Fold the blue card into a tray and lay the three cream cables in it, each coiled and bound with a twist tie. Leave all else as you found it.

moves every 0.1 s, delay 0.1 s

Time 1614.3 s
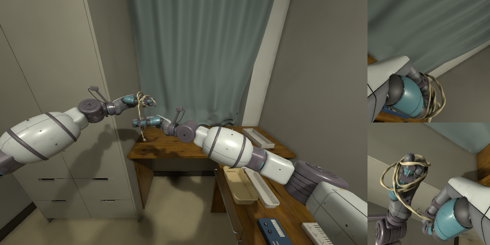C522 R444557387403493475474518595000t521551653i530566655m505563654e600583321 L457536404600500491491500400000t521448653i530435656m506445651e350572286 E500523

R494509533474500502500t502513495i500491496m501494498e482497508
R496505533474501502500t503519493i499487495m501492497e481496509
R496503533474501502500i499487495e480494509
R498499533475501501500
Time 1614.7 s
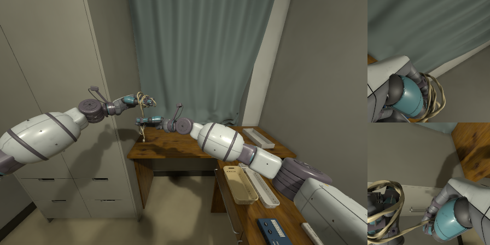C522 R442560401404481480473551582000t521553652i530565654m506561654e593582324 L457537404600500491491500400000t521448653i530435656m506445651e351572285 E500523

R498496533477501500500t503518493
R500496533480503498500
R500495532482504497500
R501491531484504496500
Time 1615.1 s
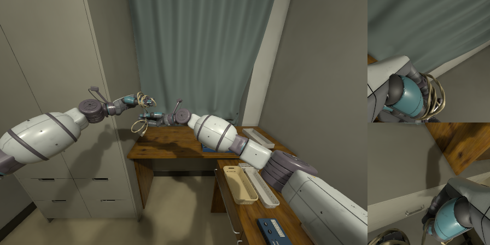C522 R441558415404476489474574562000t521553652i529565654m506560654e584578328 L457537404600500491491500400000t521448653i530435656m506445651e351572285 E500523

R502489530486503496500
R503483528488503497500
R503481527489503497500e482470508
R504477525490502496500
